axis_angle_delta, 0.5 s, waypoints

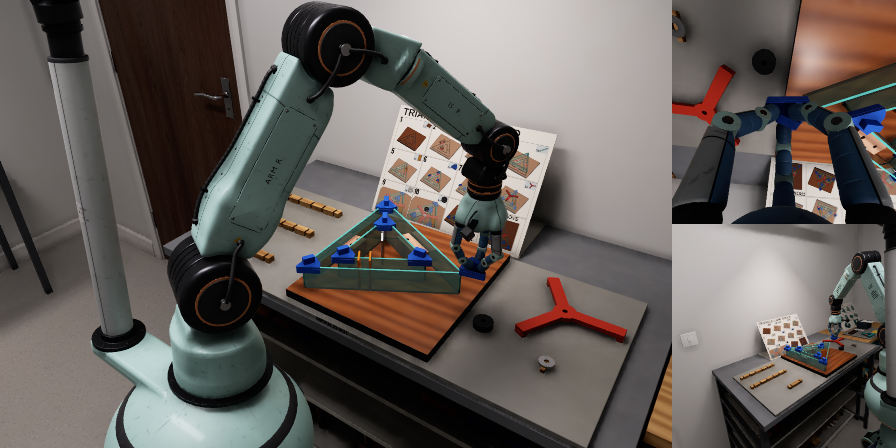R 425 -223 140, 0 -1 -100, 36 93 0, 11, tips 0 -14 146, 12 6 146, -12 7 146. Base. Camera -403 -551 756, 66 54 -52, 61 -79 -5

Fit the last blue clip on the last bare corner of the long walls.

position: 1.8 4.7 -0.9; rotation: 0.02 -0.01 1.00 21.4; gripper: 0.0; thumb: 0.0 0.4 -0.2; index: -0.8 -0.3 -0.3; middle: 0.7 -0.4 -0.4
base: 0.0 0.0 0.0
